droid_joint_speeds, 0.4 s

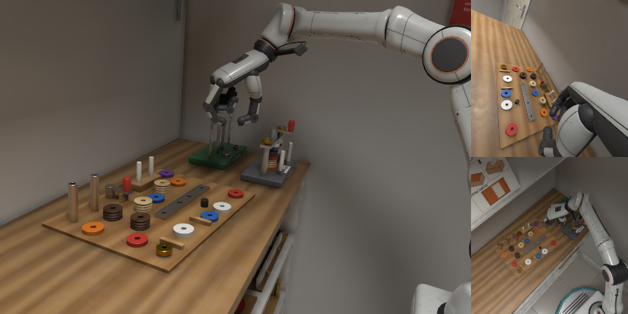R joints 22 22 69 8 90 -98, 680 -110 1032, -1 -1 -100, 71 70 -1, 13, tips 24 42 154, 24 92 156, 9 62 105, -14 58 94, -30 56 85. Torso joints 363. Base. Camera 265 786 1276, 38 -87 -31, -90 -43 9

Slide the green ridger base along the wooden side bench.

[0.00, 0.00, 0.00, 0.00, 0.00, 0.00, 0.90, 0.000, 0.000, 0.000, 0.000, 0.000, 0.000, 0.000, 0.000, 0.000, 0.000, 0.000, 0.000, 0.000, 0.000, 0.000, 0.000, 0.150, -0.230, -0.008]
